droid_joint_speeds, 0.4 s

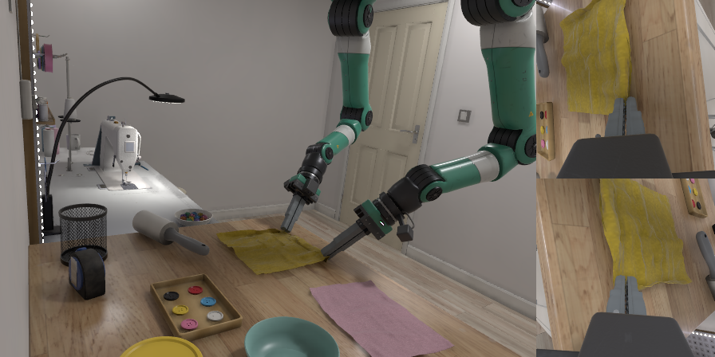R joints -22 -33 104 -162 24 107, 227 -76 21, 64 39 -66, 77 -28 58, 1. L joints -15 -32 107 -155 33 81, 226 82 20, 59 -40 -70, -77 0 -64, 2. Torso joints 555. Base. Camera 759 642 352, -53 -82 -23, -85 52 9

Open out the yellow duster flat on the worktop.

[-0.06, -0.03, 0.02, -0.09, -0.05, 0.11, 0.79, -0.01, -0.03, 0.04, -0.02, 0.02, 0.02, 0.80, 0.000, 0.000, 0.000, 0.000]
